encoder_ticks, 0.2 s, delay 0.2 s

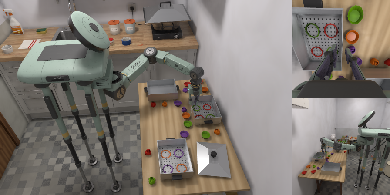R joints -48 106 91 95 74 87 -137, 755 -3 238, 0 0 -100, -100 -2 0, 24. Torso joints 600. Base. Camera 429 -1138 1311, 0 75 -66, 100 -4 -4
1498,3258,3083,3131,2886,3043,486,24,600,0,0,2048

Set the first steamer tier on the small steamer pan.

1493,3208,3121,3152,2940,3007,484,16,601,0,0,2048
